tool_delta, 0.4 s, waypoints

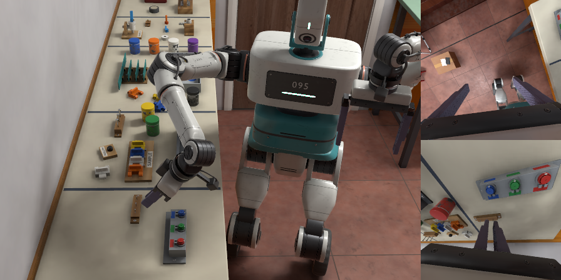R -151 936 950, -53 82 22, -36 1 -93, 13. L 405 744 963, 0 100 0, -97 0 24, 128. Base. Camera 1008, 1 61 79, 100 -2 0

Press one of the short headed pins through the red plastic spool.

R479507539501471503500 L500500500
